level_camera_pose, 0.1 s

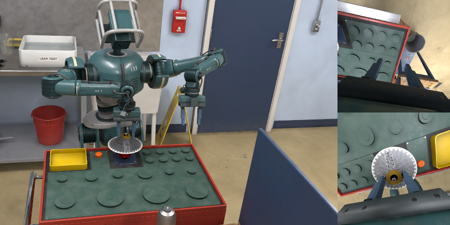R -111 814 1439, 1 100 -1, -99 1 -16, 50. L 168 772 1520, 6 97 -25, 98 -1 20, 61. Base. Camera 1898, 4 43 90, 100 -9 0
R472704610501600499401501484050 L542693630506597475598499520061 B500500500

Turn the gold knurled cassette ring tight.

R472704610501600499419500442050
